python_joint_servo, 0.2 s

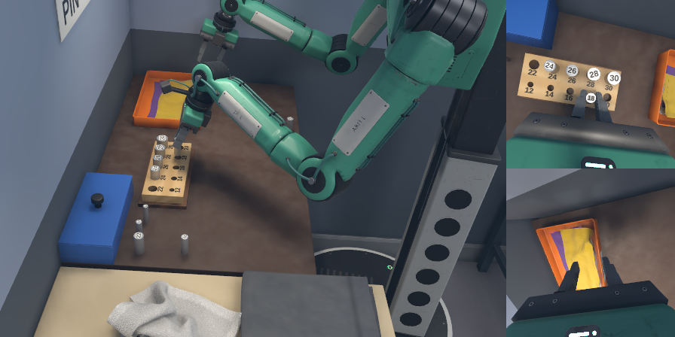R joints 20 13 -4 95 17 -95 85, 634 -302 125, 31 6 -95, -93 -18 -31, 45. L joints 21 6 -31 93 2 -91 42, 611 106 87, 37 7 -93, 19 -98 1, 17. Torso joints 796. Base. Camera 272 1252 899, 9 -80 -60, -98 -18 8
right.servo_j([0.342, 0.235, -0.070, 1.654, 0.297, -1.656, 1.487])
right.gripper.move(0.045)
left.servo_j([0.362, 0.111, -0.547, 1.626, 0.028, -1.583, 0.731])
left.gripper.move(0.017)
torso.move(0.796)
base.move(0.000, 0.000, 0.000)

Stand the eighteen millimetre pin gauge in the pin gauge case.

left.servo_j([0.366, 0.119, -0.557, 1.626, 0.036, -1.581, 0.741])
left.gripper.move(0.008)
